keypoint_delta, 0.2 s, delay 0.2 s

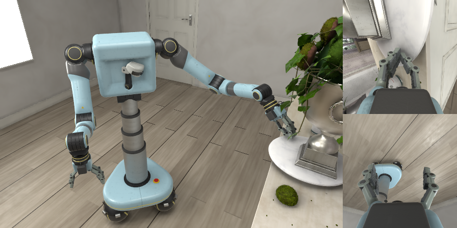R -361 766 724, -1 100 2, -97 0 -26, 104. L 524 606 844, 49 64 -59, -41 77 49, 0. Camera 1549, 0 50 86, 100 0 0

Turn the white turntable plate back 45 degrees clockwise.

R501500499499501501499501501 L563504499486500490484500488
